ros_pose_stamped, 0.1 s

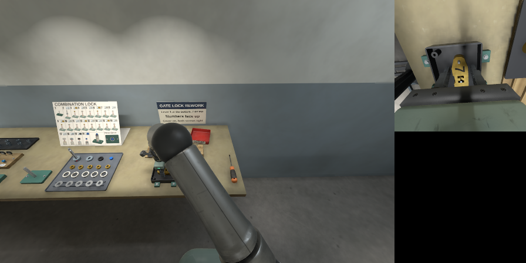R 508 350 25, 0 0 -100, 100 3 0, 48. Camera 17 151 749, 76 1 -65, 1 -100 0
pose: {position: {x: 0.5076, y: 0.3497, z: 0.0253}, orientation: {x: 0.696, y: 0.718, z: -0.002, w: 0.000}}
gripper: {position: 0.0484}

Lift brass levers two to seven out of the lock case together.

pose: {position: {x: 0.5076, y: 0.3497, z: 0.0253}, orientation: {x: 0.695, y: 0.719, z: -0.001, w: 0.000}}
gripper: {position: 0.0084}
